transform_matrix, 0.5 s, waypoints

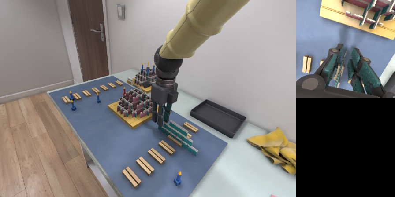R 670 -247 871, -1 0 -100, 85 -53 -1, 22. Camera 232 -288 1229, 83 18 -53, 25 -97 6
matrix: 0.530 0.848 -0.009 0.670 0.848 -0.530 0.003 -0.247 -0.002 -0.010 -1.000 0.871; gripper: 0.022

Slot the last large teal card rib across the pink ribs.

matrix: 0.529 0.849 -0.007 0.669 0.849 -0.529 0.003 -0.248 -0.001 -0.008 -1.000 0.862; gripper: 0.000
